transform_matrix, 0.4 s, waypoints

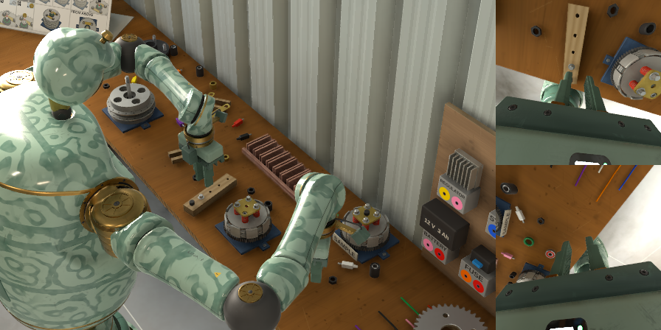R 400 -403 151, 0 0 -100, -71 -71 0, 26. L 397 27 93, 1 0 -100, 14 -99 0, 22. Base. Camera -287 -1234 1363, 41 64 -65, 82 -57 -4
right matrix: 0.709 -0.706 -0.005 0.400 -0.706 -0.709 0.002 -0.403 -0.005 0.002 -1.000 0.151; gripper: 0.026
left matrix: 0.990 0.140 0.012 0.397 0.140 -0.990 -0.002 0.027 0.012 0.004 -1.000 0.093; gripper: 0.022
base: 0.000 0.000 0.000

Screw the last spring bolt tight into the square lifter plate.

right matrix: 0.709 -0.706 -0.005 0.401 -0.706 -0.709 0.001 -0.403 -0.005 0.003 -1.000 0.151
left matrix: 0.950 0.311 0.008 0.391 0.311 -0.950 0.000 0.041 0.007 0.002 -1.000 0.052
